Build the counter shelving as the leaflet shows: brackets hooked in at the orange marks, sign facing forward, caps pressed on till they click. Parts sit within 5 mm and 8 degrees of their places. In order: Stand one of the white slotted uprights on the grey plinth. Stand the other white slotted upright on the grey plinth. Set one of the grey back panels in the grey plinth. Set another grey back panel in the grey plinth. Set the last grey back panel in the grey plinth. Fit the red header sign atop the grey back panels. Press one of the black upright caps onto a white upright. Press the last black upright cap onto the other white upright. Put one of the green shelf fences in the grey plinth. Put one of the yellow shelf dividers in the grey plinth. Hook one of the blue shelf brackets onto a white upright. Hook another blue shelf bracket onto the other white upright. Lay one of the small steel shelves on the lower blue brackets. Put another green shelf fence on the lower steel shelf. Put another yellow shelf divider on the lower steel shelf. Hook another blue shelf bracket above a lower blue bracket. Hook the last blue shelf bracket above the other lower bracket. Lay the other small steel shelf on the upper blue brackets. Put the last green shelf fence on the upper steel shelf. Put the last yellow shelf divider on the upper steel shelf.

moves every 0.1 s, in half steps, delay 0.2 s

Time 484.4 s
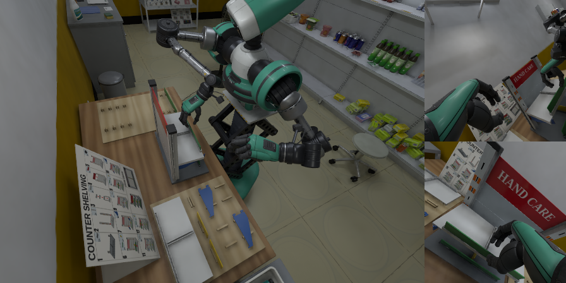C549 R489660417498600492411494455024t515527624i524566625m506566625r490541566l479539560e455594492 L531629348437574521574566490023t515472624i524435625m507434625r490460566l479461560e625652385

R499370498501500497500e510448524 L490584421498474551500r500500501l500500501
R499368498e513448521 L488584420503458539500
R500368500e516448518 L487580422505446522500m500499500
R499370503e518450517 L486576427509440501500t500501500e479520551
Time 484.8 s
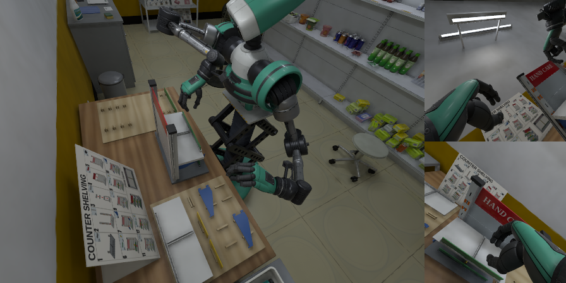C549 R489634417498600493411495454024t515527624i524566625m506566625r490541566l479539560e457583497 L528643333411545512545589495023t515472625i524434625m507434625r490460566l479461560e611667394

R496368508498498501500e518454521 L486566433509442482500e518496534
R493372517e524446534 L487562435510446467500
R491374528496496501500e528442552 L486552439509452457500
R485378537495494504500e523456558 L488546445509458451500e568452458
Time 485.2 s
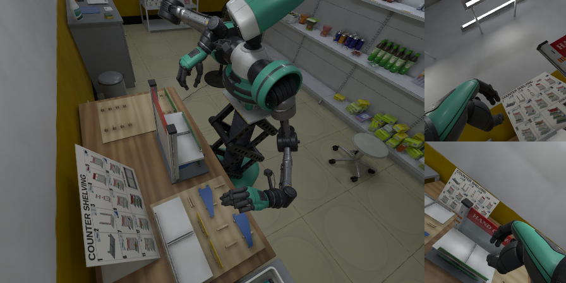C549 R488608418498600492412495454024t515527624i524566625m506566625r490541566l479539560e460573501 L525659317414546480544588517025t515473625i524434625m507433625r490460566l479461560e606672404

R482388546495492504500e515476556 L488538451508468447500e570438432
R479396551495492504500e513482559 L485532456508474447500e544446422
R476402561493490504500e520482578 L483530455508482447500e489484430
R472406573489488506500e518494587 L484530453511486444500e437520439
